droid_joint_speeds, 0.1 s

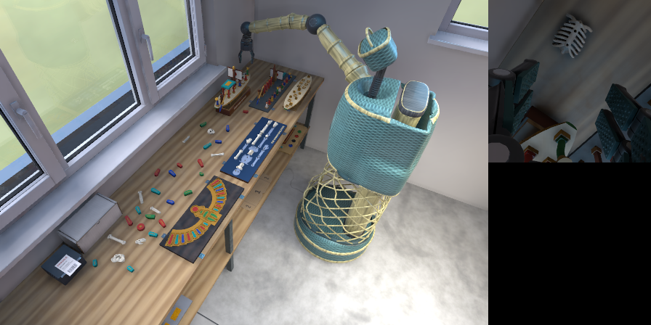R joints 122 26 20 56 -32 -71 69, 953 -457 161, 0 1 -100, -93 -36 0, 72. Torso joints 524. Base. Camera 42 1448 1348, 29 -61 -73, -90 -44 1

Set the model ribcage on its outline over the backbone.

[-0.36, -0.06, -0.12, -0.42, 0.21, 0.05, 0.46, 0.35, 0.000, 0.000, 0.000, 0.00]
